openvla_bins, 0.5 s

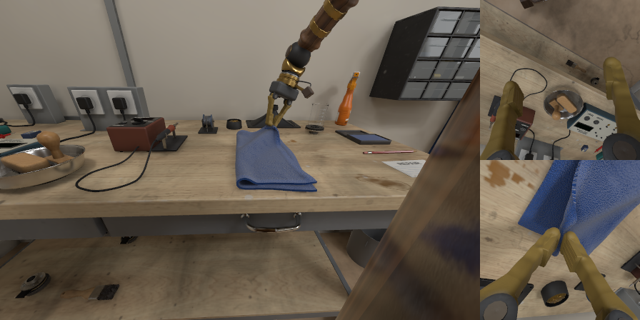R 108 -127 546, -32 90 29, -85 -13 -51, 3. L -279 -92 73, -2 89 45, -67 32 -66, 100. Camera 192, 1 -89 -45

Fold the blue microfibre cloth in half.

133 143 138 129 128 128 62 128 128 128 128 128 128 255
